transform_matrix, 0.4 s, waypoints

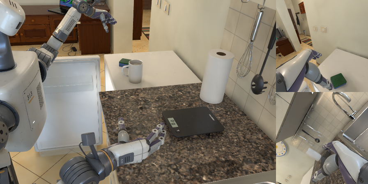R 488 -184 1114, 23 97 5, 97 -23 0, 96, tips 15 -12 123, 21 106 124, 4 106 125, -13 107 122, -28 104 102. L 345 754 1099, 58 -5 -81, -33 -93 -18, 96, tips 15 12 123, 21 -106 124, 4 -106 125, -13 -107 122, -28 -104 102. Base. Camera 442 -740 1565, 5 85 -53, 100 -3 5
right matrix: -0.008 0.973 0.230 0.488 -0.045 -0.231 0.972 -0.184 0.999 -0.003 0.046 1.114; gripper: 0.096; thumb: 0.015 -0.012 0.123; index: 0.021 0.106 0.124; middle: 0.004 0.106 0.125; ring: -0.013 0.107 0.122; little: -0.028 0.104 0.102
left matrix: 0.746 -0.330 0.578 0.345 -0.371 -0.927 -0.051 0.754 0.553 -0.176 -0.815 1.099; gripper: 0.096; thumb: 0.015 0.012 0.123; index: 0.021 -0.106 0.124; middle: 0.004 -0.106 0.125; ring: -0.013 -0.107 0.122; little: -0.028 -0.104 0.102
base: 0.000 0.000 0.000

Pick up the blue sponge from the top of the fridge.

right matrix: -0.007 0.973 0.230 0.488 -0.045 -0.230 0.972 -0.184 0.999 -0.003 0.046 1.115
left matrix: 0.747 -0.331 0.577 0.345 -0.371 -0.927 -0.051 0.754 0.552 -0.175 -0.815 1.001
